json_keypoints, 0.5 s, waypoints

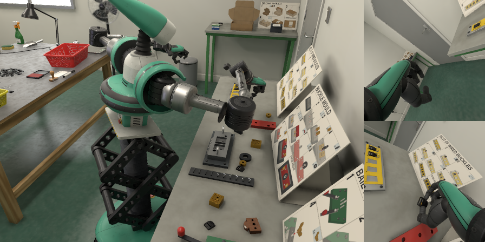R 563 -119 113, 17 2 -98, 97 17 18, 11, tips 18 28 107, 18 64 108, 7 44 64, -10 43 57, -22 41 52. L 442 468 129, 37 24 -90, -92 -4 -39, 14, tips 17 -27 106, 17 -67 108, 6 -44 74, -10 -40 66, -21 -39 60. Base. Camera -275 -1135 731, 35 79 -51, 91 -41 -1
{"right": {"points": [542.4, -122.0, 231.6, 548.4, -121.8, 110.7, 578.3, -116.5, 116.1], "thumb": [17.9, 28.2, 107.0], "index": [18.0, 63.6, 108.4], "middle": [6.6, 44.5, 63.9], "ring": [-9.9, 42.8, 57.1], "little": [-21.7, 41.5, 52.1]}, "left": {"points": [397.3, 439.4, 236.4, 426.3, 467.5, 122.1, 457.2, 469.0, 135.2], "thumb": [17.1, -26.7, 106.2], "index": [17.4, -66.7, 108.1], "middle": [6.4, -43.8, 74.1], "ring": [-9.9, -40.2, 66.0], "little": [-21.1, -38.8, 59.6]}, "base": [0.0, 0.0, 0.000]}

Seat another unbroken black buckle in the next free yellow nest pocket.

{"right": {"points": [600.5, 58.5, 222.6, 608.3, 60.3, 102.5, 623.6, 72.9, 105.3], "thumb": [18.0, 30.3, 104.8], "index": [18.9, 58.0, 106.1], "middle": [6.6, 44.6, 63.9], "ring": [-10.0, 43.0, 57.0], "little": [-21.4, 41.5, 52.0]}, "left": {"points": [397.3, 439.4, 236.2, 426.3, 467.4, 122.0, 457.2, 468.8, 135.1], "index": [17.4, -67.4, 108.2], "middle": [6.3, -43.9, 73.6], "little": [-20.8, -38.7, 59.6]}}
